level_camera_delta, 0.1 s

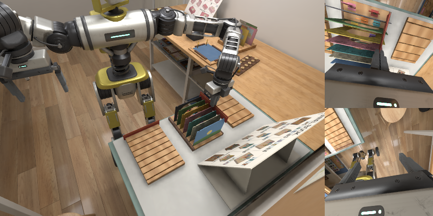R -352 360 392, 0 100 0, -92 0 -38, 110. L 237 546 538, 0 100 0, 87 0 50, 1. Base. Camera 700, 1 73 68, 100 -2 0

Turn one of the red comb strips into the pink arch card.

L500505500500500500499 B500500500
